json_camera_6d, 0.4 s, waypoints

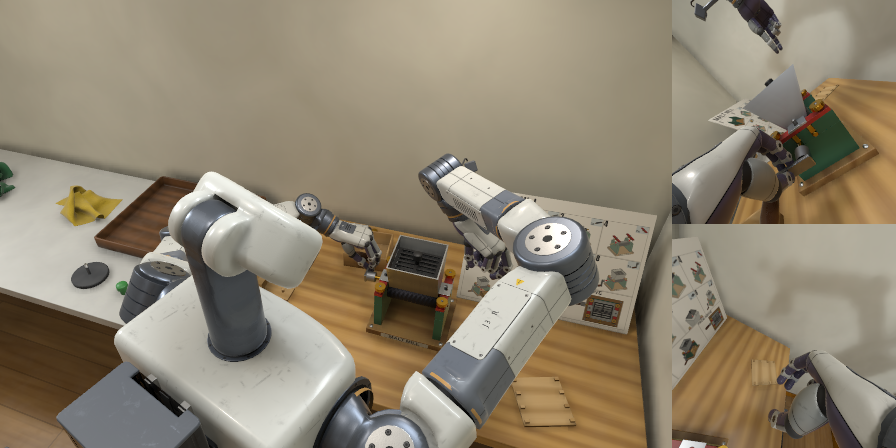R 305 88 1072, 3 77 63, 83 33 -45, 35, tips 15 22 125, 24 72 125, 6 72 126, -10 41 66, -21 39 60. L 88 108 1363, 43 77 47, -85 16 50, 0, tips 16 -40 124, 25 -54 125, 8 -55 126, -10 -43 56, -22 -42 51. Base. Camera 1780, -3 -78 -63
{"right": {"position": [0.305, 0.088, 1.072], "rotation": [0.554, -0.541, 0.632, 0.832, 0.329, -0.447], "gripper": 0.035, "thumb": [0.015, 0.022, 0.125], "index": [0.024, 0.072, 0.125], "middle": [0.006, 0.072, 0.126], "ring": [-0.010, 0.041, 0.066], "little": [-0.021, 0.039, 0.060]}, "left": {"position": [0.088, 0.108, 1.363], "rotation": [-0.310, 0.614, -0.725, -0.849, 0.163, 0.502], "gripper": 0.000, "thumb": [0.016, -0.040, 0.124], "index": [0.025, -0.054, 0.125], "middle": [0.008, -0.055, 0.126], "ring": [-0.010, -0.043, 0.056], "little": [-0.022, -0.042, 0.051]}, "base": [0.000, 0.000, 0.000]}

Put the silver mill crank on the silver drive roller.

{"right": {"position": [0.305, 0.089, 1.071], "rotation": [0.554, -0.541, 0.632, 0.832, 0.329, -0.448], "gripper": 0.035, "thumb": [0.015, 0.021, 0.125], "index": [0.024, 0.072, 0.126], "middle": [0.006, 0.072, 0.125], "ring": [-0.010, 0.041, 0.066], "little": [-0.021, 0.039, 0.060]}, "left": {"position": [0.089, 0.109, 1.362], "rotation": [-0.308, 0.612, -0.728, -0.701, 0.371, 0.609], "gripper": 0.000, "thumb": [0.023, -0.075, 0.104], "index": [0.020, -0.037, 0.117], "middle": [0.005, -0.034, 0.113], "ring": [-0.010, -0.042, 0.056], "little": [-0.021, -0.042, 0.051]}, "base": [0.000, 0.000, 0.000]}
